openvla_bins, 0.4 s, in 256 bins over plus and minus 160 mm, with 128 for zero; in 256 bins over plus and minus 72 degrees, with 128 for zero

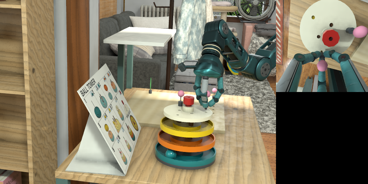R 227 34 1331, -3 96 27, 38 -24 89, 10, tips 0 -13 152, 12 7 152, -12 7 152. Base. Camera 585, 3 -96 -27

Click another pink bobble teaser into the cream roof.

128 133 128 129 127 127 0 128 128 128 128 128 128 128 128 128 128 128 128
